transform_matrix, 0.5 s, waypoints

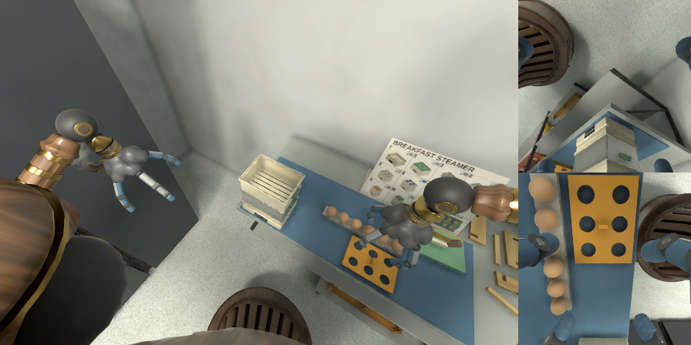R 414 -331 1037, -1 1 -100, -42 91 1, 125, tips 0 -79 179, 67 0 179, 0 66 179, -66 0 179. L 419 477 1095, 9 -26 -96, 44 88 -20, 195, tips 0 110 179, 110 0 179, 0 -110 179, -110 0 179. Base. Camera 106 17 1691, 60 14 -79, 22 -98 0
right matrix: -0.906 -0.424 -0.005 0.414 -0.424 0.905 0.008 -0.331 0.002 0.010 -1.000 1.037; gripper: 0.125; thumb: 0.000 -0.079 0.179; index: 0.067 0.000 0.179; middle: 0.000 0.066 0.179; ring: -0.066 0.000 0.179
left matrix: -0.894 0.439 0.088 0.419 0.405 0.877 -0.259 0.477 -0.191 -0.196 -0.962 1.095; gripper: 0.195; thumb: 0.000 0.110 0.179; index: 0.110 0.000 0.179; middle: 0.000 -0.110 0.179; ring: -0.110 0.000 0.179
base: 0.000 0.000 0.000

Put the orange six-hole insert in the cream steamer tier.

right matrix: -0.907 -0.421 -0.005 0.399 -0.421 0.907 -0.002 -0.374 0.005 0.000 -1.000 0.932; gripper: 0.083; thumb: 0.000 -0.056 0.179; index: 0.044 0.000 0.179; middle: 0.000 0.043 0.179; ring: -0.044 0.000 0.179
left matrix: -0.894 0.439 0.087 0.419 0.405 0.877 -0.259 0.477 -0.190 -0.196 -0.962 1.095
